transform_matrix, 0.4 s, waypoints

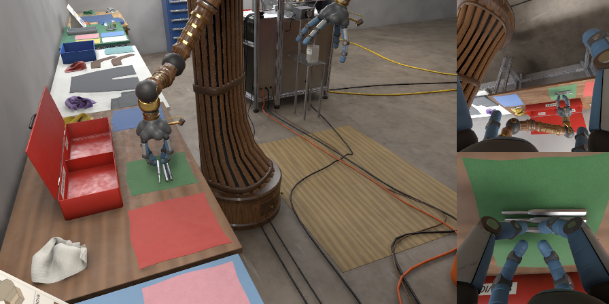R 135 -865 901, 0 0 -100, 4 -100 0, 33, tips 0 -26 179, 26 0 179, 0 26 179, -26 0 179. L 561 -263 1240, -29 -18 -94, 94 -22 -25, 195, tips 0 110 179, 146 0 157, 0 -110 179, -146 0 157. Base. Camera 984 -1693 1599, -46 73 -51, 86 51 -3
right matrix: 0.999 0.037 0.003 0.135 0.037 -0.999 0.001 -0.865 0.003 -0.001 -1.000 0.901; gripper: 0.033; thumb: 0.000 -0.026 0.179; index: 0.026 0.000 0.179; middle: 0.000 0.026 0.179; ring: -0.026 0.000 0.179
left matrix: 0.162 0.943 -0.290 0.561 0.958 -0.221 -0.185 -0.263 -0.238 -0.248 -0.939 1.240; gripper: 0.195; thumb: 0.000 0.110 0.179; index: 0.146 0.000 0.157; middle: 0.000 -0.110 0.179; ring: -0.146 0.000 0.157
base: 0.000 0.000 0.000

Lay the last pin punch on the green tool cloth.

right matrix: 0.996 0.093 0.002 0.006 0.093 -0.996 0.006 -0.793 0.003 -0.006 -1.000 0.919; gripper: 0.035; thumb: 0.000 -0.029 0.179; index: 0.028 0.000 0.179; middle: 0.000 0.027 0.179; ring: -0.027 0.000 0.179
left matrix: 0.162 0.943 -0.289 0.560 0.957 -0.221 -0.185 -0.263 -0.239 -0.247 -0.939 1.241; index: 0.146 0.000 0.158
